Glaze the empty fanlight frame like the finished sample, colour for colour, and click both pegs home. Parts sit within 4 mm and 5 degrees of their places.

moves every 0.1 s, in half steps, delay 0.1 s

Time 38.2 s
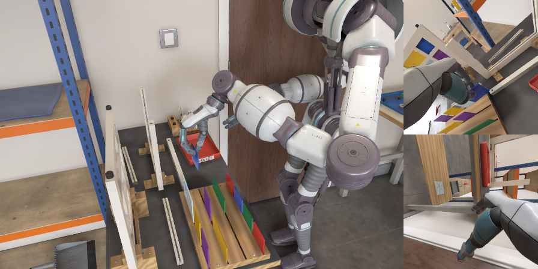C532 R542698605456568558421502439119t521486652i530630654m506630654e694645621 L486650475500598482597505523000t523450653i531431652m505432654e585619404

L428516579500502498500e418534576
L413516560502502498500e425522570
L401520538504502498500e435510559
L398528518504502498500e445504549
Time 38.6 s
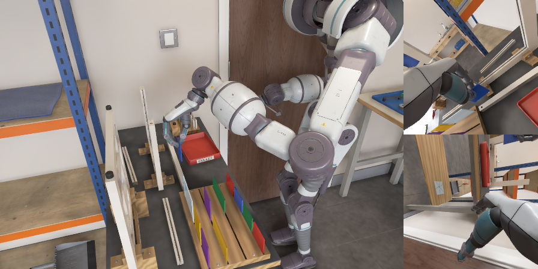C532 R542699605456568558421502439119t521486652i530630654m506630654e694645621 L468654489502598483598501522000t523450653i531431652m505432654e568624419

L404530502e455500541
L418534496502500500500e467500533
L448538491
L472534487
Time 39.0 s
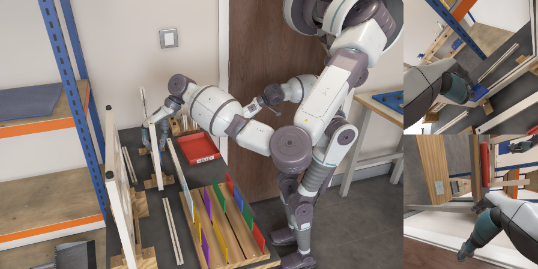C532 R542699605456568558421502438119t521486652i530630654m506630654e694645621 L451660489504599484598499522000t523450653i531431652m505432654e560624427

L492528490
L498512492
L500502496
hold
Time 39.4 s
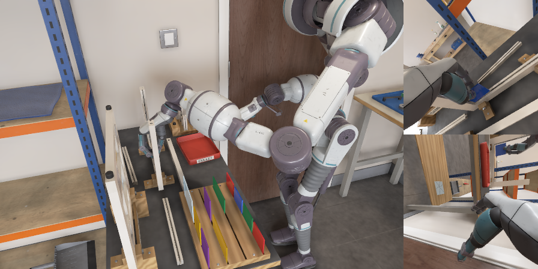C532 R542698605456568558421502438119t521486652i530630654m506630654e694645621 L449664488503599484598500522000t523450653i531431652m505432654e561625427

hold
hold
hold
L500502496502504502500
L502506492504508506500
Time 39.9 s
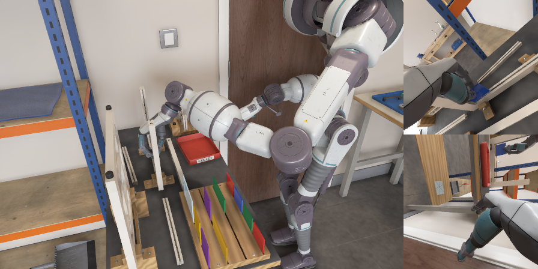C532 R542699605456568558421502438119t521486652i530630654m506630654e694645621 L449664488503599484598501521000t523450653i531431652m505432654e561625426

L502508492
L502510494502502502500
L500508500
L500510500
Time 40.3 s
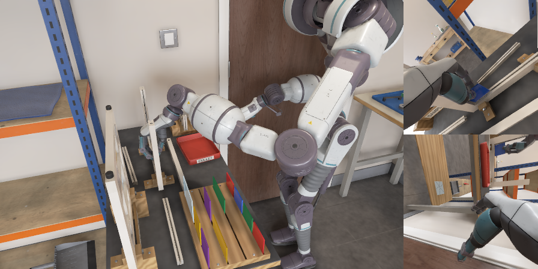C532 R542699605456568558421502438119t521486652i530630654m506630654e694644621 L450666486500599486598503518000t523450653i531431652m505432654e564626424

L500508500
L500508498
L502504498498500500500
L502502496
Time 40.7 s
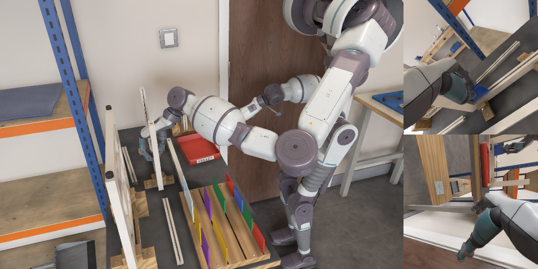C532 R542699605456568558421502438119t521486652i530630654m506630654e694644621 L450668486500599486598503518000t523450653i531431652m505432654e564627425

L502500494498502500500
L502500492
L502502494498500498500
L500502494
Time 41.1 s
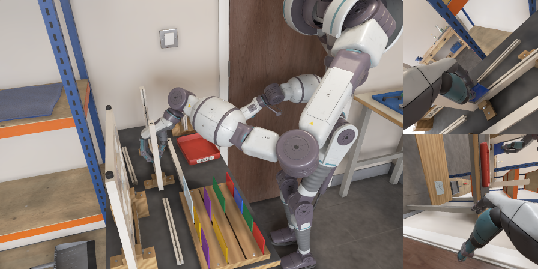C532 R542699605456568558421502438119t521486652i530630654m506630654e694645621 L450668485500599485598503517000t523450653i531431652m505432654e565626424

L500502496496500500500
L502502496
hold
hold
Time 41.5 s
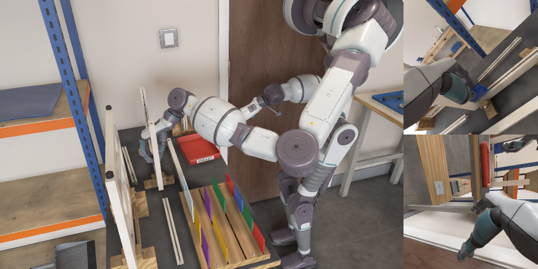C532 R542699605456568558421502438119t521486652i530630654m506630654e694644621 L450668484500598483598503517000t523450653i531431652m505432654e565626424

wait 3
Lt500513501i500493500m500492500
Lt502511500i499493500m501492500
Lt504510499i498492499m501492499
Lt501514500i499493499m500492499
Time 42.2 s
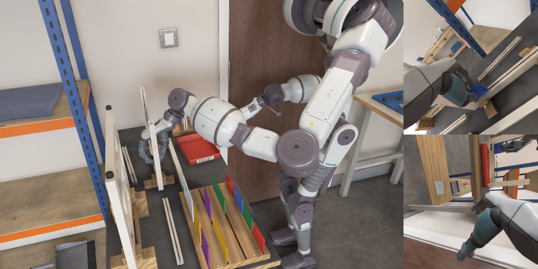C532 R542699605456568558421502438119t521486652i530630654m506630654e694644621 L451669484500598483598503517014t525459652i530424651m506425654e565626424

Lt497511500i500490501m500490500
Lt496507501i501493503m500493501
Li500499502
Li500501502
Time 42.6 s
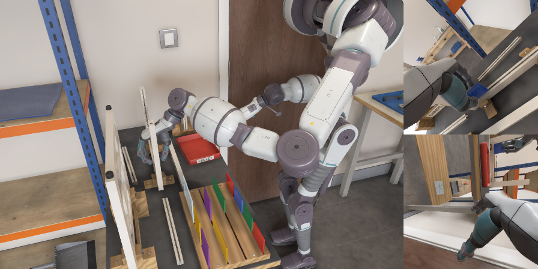C532 R542699605456568558421502438119t521486652i530630654m506630654e694645621 L451668484500598483598503517032t522469653i530416653m506416654e565626424

Li500500501
hold
hold
L500484500
L500466500
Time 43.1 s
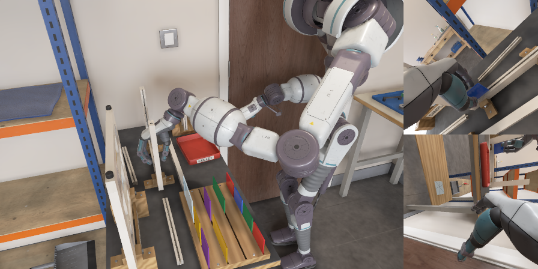C532 R542699605456568558421502438119t521486652i530630654m506630654e694644621 L451667484500598483598503517032t522469653i530416654m506416654e565626424

L508448504e490480490
L524444510
L552452519502498500500
L575466526504498500500
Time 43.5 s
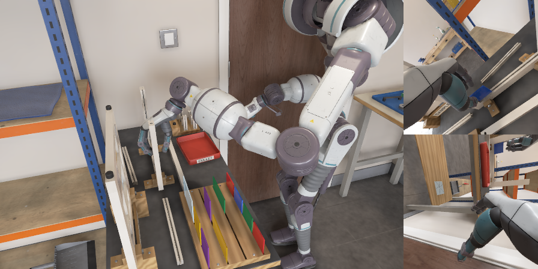C532 R542699605456568558421502438119t521486652i530630654m506630654e694645621 L456656486500599483598503518032t522468653i530416654m506416654e565623421

L592476514504498502500
L596480488504498502500e557496451
L587490454504498502500e573484431
L574500425506498502500e588474424
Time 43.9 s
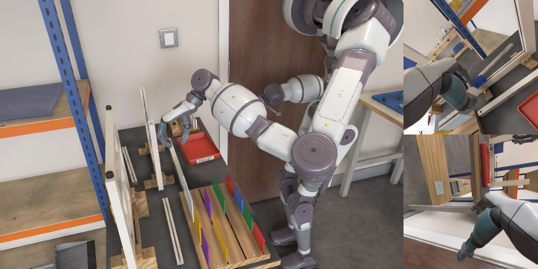C532 R542699605456568558421501438119t521486652i530630654m506630654e694644621 L475652485497599486598506519032t522468653i530416654m506416654e577623411

L568508411506498500500e598466422
L564504409504498500500e600454424
L564506411504496502500e600444426
L564506411504496502500
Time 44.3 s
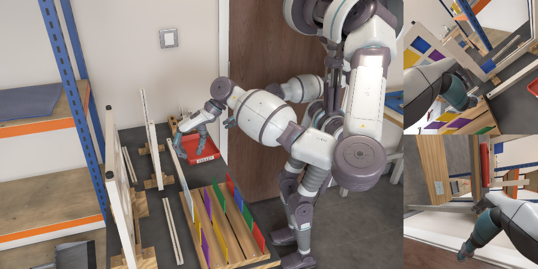C532 R542698605456568558421501438119t521486652i530630654m506630654e694645621 L489653466495599489598507521032t522468653i530416654m506416654e599613395

L564506411506498502500
L562502411506498502500
L562506409504498502500
L562506411504498502500
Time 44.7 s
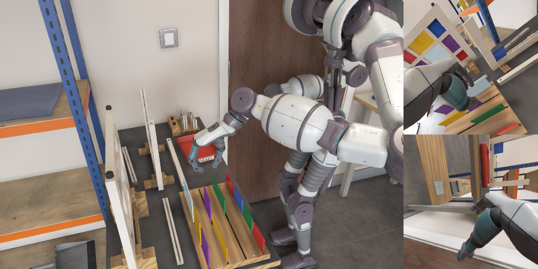C532 R542699605456568558421502438119t521486652i530630654m506630654e694644621 L503654447493599493597508523032t522468653i530416654m506416654e621595382

L562504411506498502500
L564504411506498502500
L564506411504496502500
L562508411504498502500
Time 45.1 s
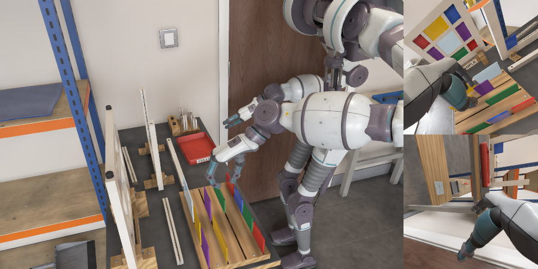C532 R542699605456568558421501438119t521486652i530630654m506630654e694644621 L517655428491600496596510525032t522468653i530416654m506416654e636563375

L560514411504498502500
L560518411e528386509
L560526415
L556532417
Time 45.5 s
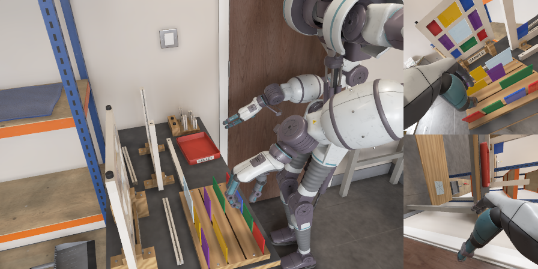C532 R542699605456568558421502438119t521486652i530630654m506630654e694644621 L531660407490599497596511526032t522468653i530416654m506416654e642538376

L547542429
L537546447
L521544470
L506536490
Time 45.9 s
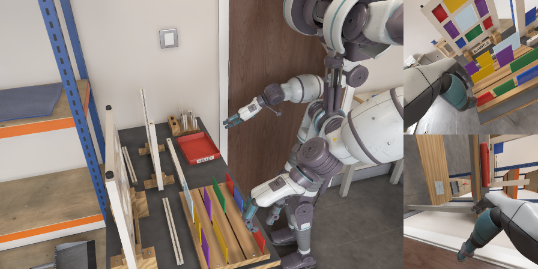C532 R542699605456568558421502438119t521486652i530630654m506630654e694644621 L538668398490599498596510526032t522468653i530416654m506416654e645536377

L500524498500500500500
L500512500
hold
hold
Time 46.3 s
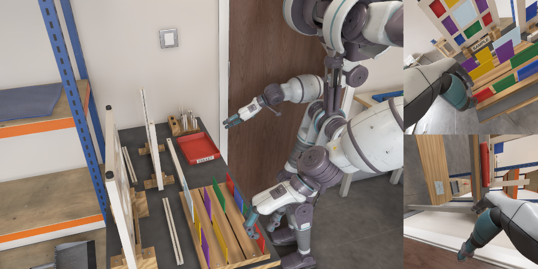C532 R542699605456568558421502438119t521486652i530630654m506630654e694645621 L538671398490599498596510526032t522468653i530416654m506416654e644539376

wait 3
L500508502
L502518502500498498500
L502526502
L500526500
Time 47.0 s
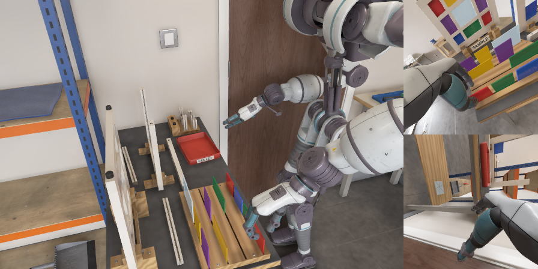C532 R542699605456568558421502438119t521486652i530630654m506630654e694644621 L538674398491600498596510527032t522468653i530416654m506416654e644542376

L500524500
L500520502
hold
L500504500
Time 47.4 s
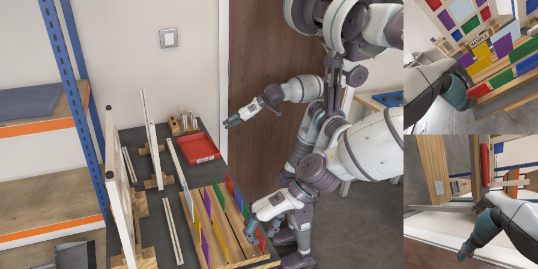C532 R542699605456568558421502438119t521486652i530630654m506630654e694644621 L538679398491600498596509527032t522468653i530416654m506416654e643546375

hold
L500500500
Lt500492500i500507500m500509500
Lt500484499i501514496m500508501
Lt500484499i500515496m500508501
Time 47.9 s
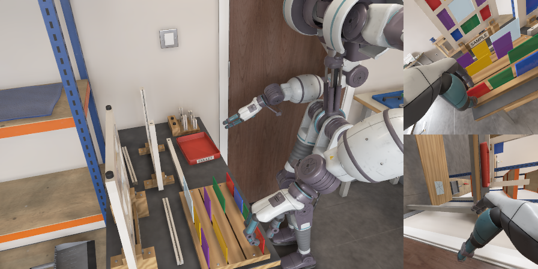C532 R542699605456568558421502438119t521486652i530630654m506630654e694645621 L538679398491600498596510527019t522462653i530423653m506422655e643546375

Lt501482497i500514495m500509500
Lt502487497i499511496
Lt502486496i499511496
Lt503479494i499512496
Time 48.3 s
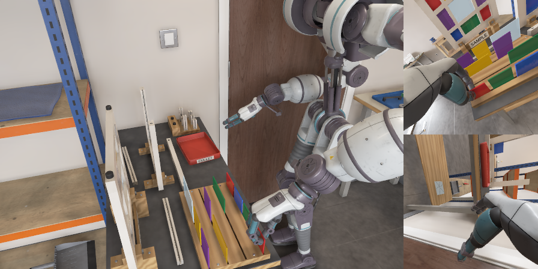C532 R542699605456568558421502438119t521486652i530630654m506630654e694644621 L538679398491600498596509527000t522451652i530432650m506430655e643546375

Lt503477492i500512495m500504499
Li500514494m500505498
Lt504478491m500508496
Lm501509495
hold
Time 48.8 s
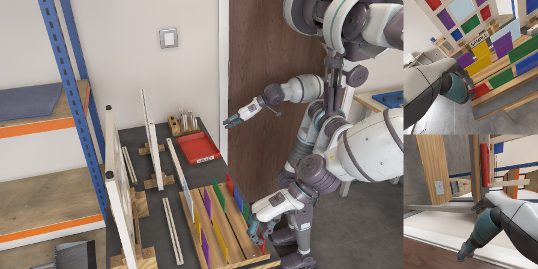C532 R542699605456568558421502438119t521486652i530630654m506630654e694644621 L538679398491600498596509527000t523449653i531431651m506430655e643546375

hold
L500486500
L498468500
L492446504
L482434510m499503499
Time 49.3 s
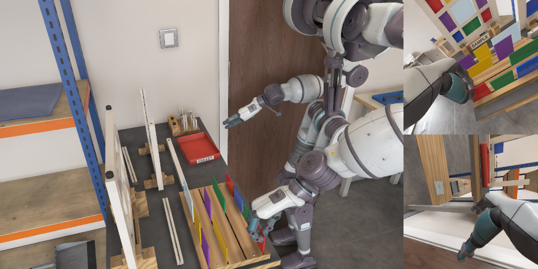C532 R542699605456568558421502438119t521486652i530630654m506630654e694645621 L537672398491600498596510527000t523449653i531431651m506430655e644541376

L460436519m499504499
L435442531t503478491m499505499
L421444536m500508497
L415444538t503478491m501509496
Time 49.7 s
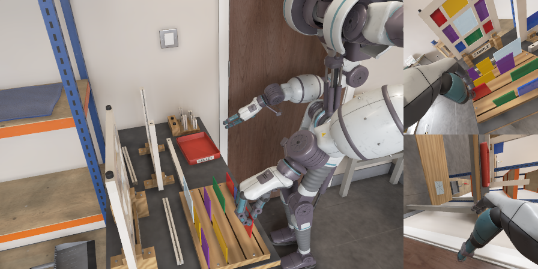C532 R542699605456568558421502438119t521486652i530630654m506630654e694644621 L525659404491600498596509527000t522449653i531431651m505430656e642540376

L417444542m502511495
L419446550
L423454560
L425462570500500500500
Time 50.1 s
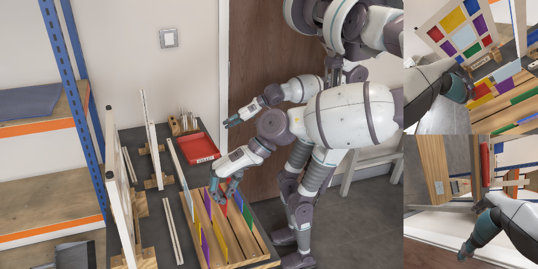C532 R542699605456568558421502438119t521486652i530630654m506630654e694645621 L508648415491600498596509526000t523449653i531431651m506431655e637559375

L432474581
L438484589
L448494597500502500500
L458500601
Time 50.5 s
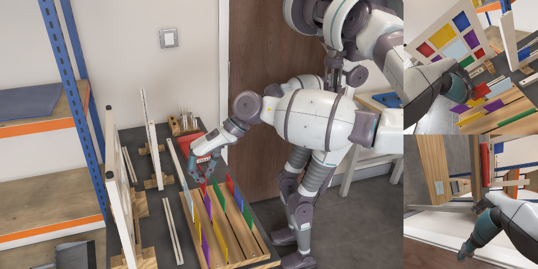C532 R542699605456568558421502438119t521486652i530630654m506630654e694645621 L494644433492600498596508526000t523449653i531431651m506431655e623589380

L464506603500502498500
L466510605e417590550
L466514605e417580556
L466512603e419572560
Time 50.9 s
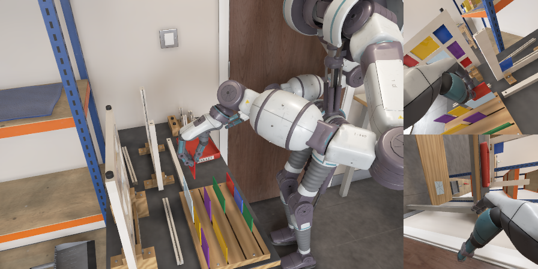C532 R542699605456568558421502439119t521486652i530630654m506630654e694645621 L487646456493600499597507525000t523449653i531431651m506431655e605609390

L462510601500502498500
L460514601
L454514599
L450514597498502500500
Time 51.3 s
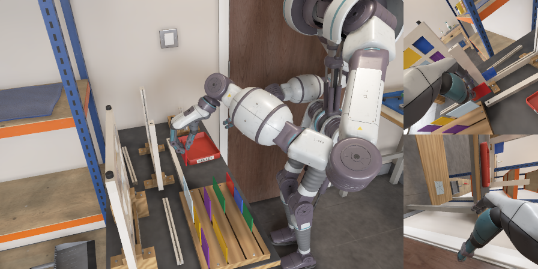C532 R542699605456568558421502439119t521486652i530630654m506630654e694645621 L478649477494600499597506524000t523449653i531431651m506431655e587623406

L448514595498502498500e418534576
L444514593500502498500e420526576
L440514589e424522578
L436516587500502498500e428518581
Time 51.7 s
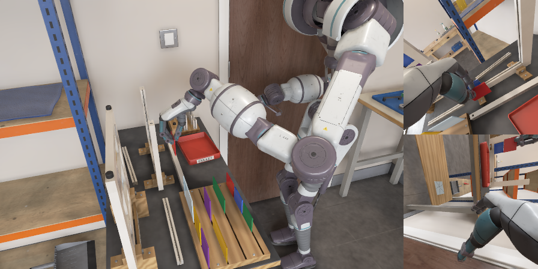C532 R542699605456568558421502439119t521486652i530630654m506630654e694645621 L465652497496600498597504523000t523449653i531431651m506431655e570629422

L434514587e430510583
L432514585500502500500e436506581
L434518585500502500500e440504583
L434518583500502500500e442500581
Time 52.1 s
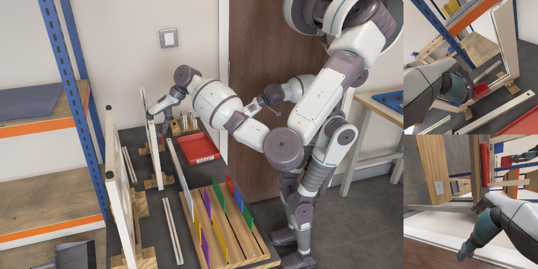C532 R542699605456568558421502439119t521486652i530630654m506630654e694645621 L451656515498600498598502522000t523449653i531431651m506431655e555631441

L438520573500502500500e450496575
L447526559e463498563
L463532537
L480534516
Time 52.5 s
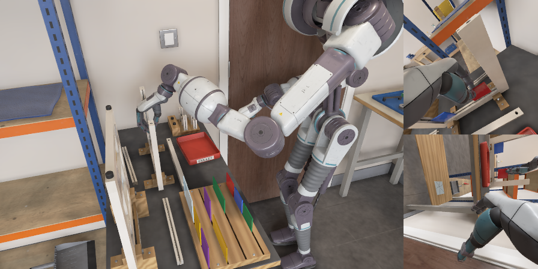C532 R542699605456568558421502438119t521486652i530630654m506630654e694645621 L439661529499600498598501521000t523449653i531431651m506431655e546630455

L490524502502500502500
L496510498
L500502500
hold
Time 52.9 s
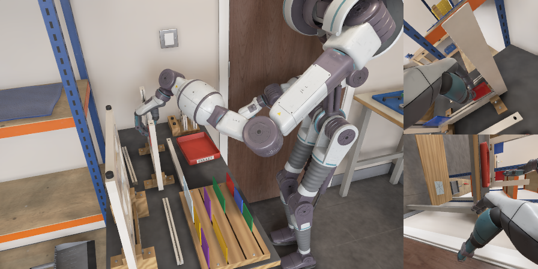C532 R542699605456568558421502438119t521486652i530630654m506630654e694645621 L438664529499600498598502521000t523449653i531431651m506431655e546631456

hold
hold
hold
L500504502500498500500
L500506504
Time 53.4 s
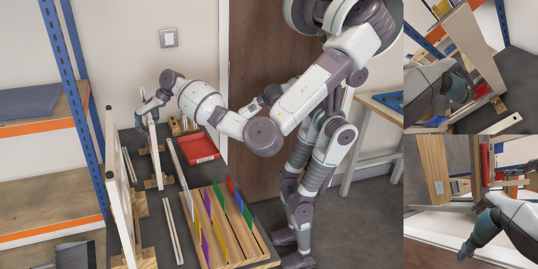C532 R542699605456568558421502438119t521486652i530630654m506630654e694644621 L438664529499600498598502521000t523449653i531431651m506431655e546631456

L500508506
L500506504
L500508502
L500508500
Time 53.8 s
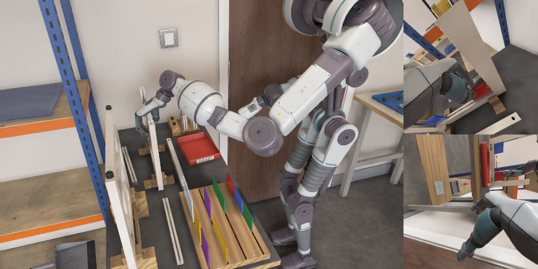C532 R542699605456568558421502438119t521486652i530630654m506630654e694644621 L438666530499600498598502522000t523449653i531431651m506431655e547632457

L500508500
L500508500502498500500
L500506502
L498504506502500500500
